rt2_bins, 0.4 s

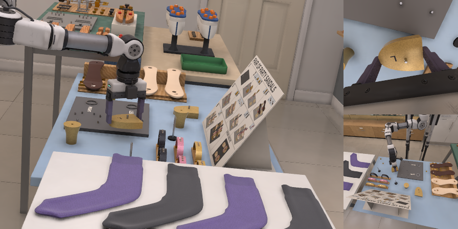R 684 -242 74, 1 0 -100, 90 43 1, 89. Base. Camera 703 -1860 687, 7 94 -34, 99 -3 12

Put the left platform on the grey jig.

0 134 174 132 127 128 240 74 128 128 128
